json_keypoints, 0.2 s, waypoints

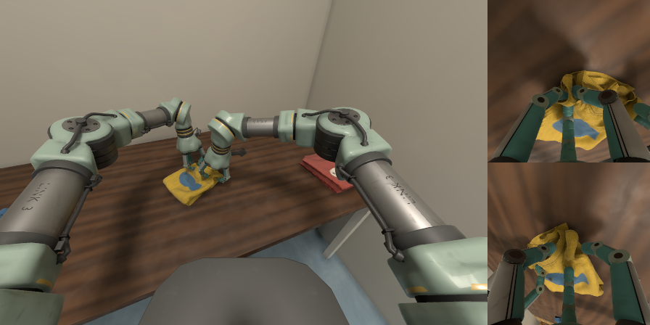R 567 115 847, 19 26 -95, -98 15 -16, 46, tips 0 -31 146, 26 16 147, -27 16 146. L 637 211 826, -6 -6 -100, 28 -96 4, 7, tips 0 13 145, 3 -4 147, -14 -9 142. Base. Head 0 40. Camera 112 1 1292, 76 0 -65, 0 -100 0
{"right": {"points": [543.5, 83.9, 961.0, 598.9, 109.7, 852.6, 534.8, 119.8, 842.2], "thumb": [0.0, -31.3, 146.3], "index": [26.4, 15.6, 146.6], "middle": [-26.5, 15.6, 146.4]}, "left": {"points": [644.7, 217.5, 946.0, 641.2, 197.9, 826.9, 633.7, 223.7, 825.9], "thumb": [0.0, 12.7, 145.3], "index": [2.9, -3.5, 146.6], "middle": [-14.3, -9.4, 142.1]}, "base": [0.0, 0.0, 0.000], "head": [0.000, 0.699]}

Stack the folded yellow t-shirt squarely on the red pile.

{"right": {"points": [546.9, 84.2, 948.6, 601.5, 111.7, 840.1, 536.5, 119.7, 829.7], "thumb": [0.0, -30.9, 146.4], "index": [26.7, 15.9, 146.7], "middle": [-27.3, 15.0, 146.5]}, "left": {"points": [644.7, 217.5, 945.3, 644.5, 186.9, 826.7, 630.5, 234.8, 824.8], "thumb": [0.0, -16.5, 125.6], "index": [-32.5, 19.1, 107.8], "middle": [12.5, 7.2, 121.1]}, "base": [0.0, 0.2, 0.000]}
